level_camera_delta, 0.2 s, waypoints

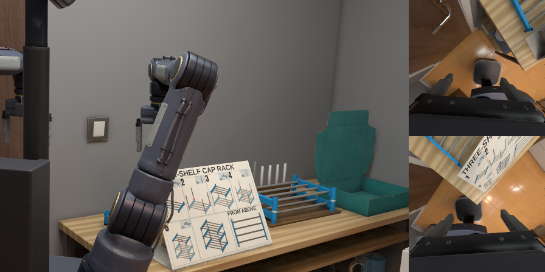R -110 312 1523, 0 100 0, 99 0 -11, 110. L -499 316 1553, 0 100 0, 99 0 -11, 110. Base. Camera 677, 1 17 98, 100 -6 0

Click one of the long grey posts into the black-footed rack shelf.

R501500499500500500500 L500500499500500500500 B464383633
